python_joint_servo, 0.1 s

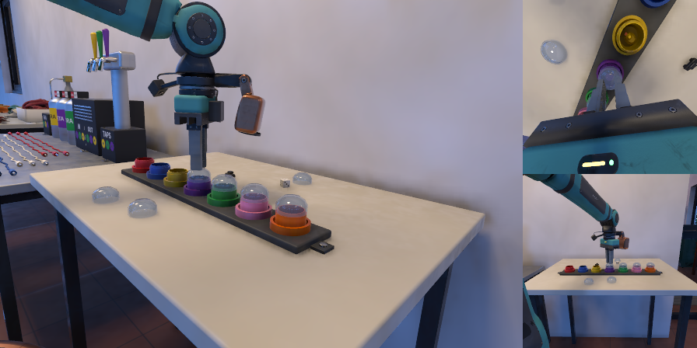R joints 37 -11 118 0 73 28, 439 -283 70, 0 0 -100, 91 42 0, 16. Camera 0 -680 191, 84 50 -23, 52 -86 4
arm.servo_j([0.642, -0.188, 2.058, -0.001, 1.266, 0.491])
arm.gripper.move(0.016)

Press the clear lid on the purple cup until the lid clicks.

arm.servo_j([0.651, -0.208, 2.045, 0.001, 1.303, 0.481])
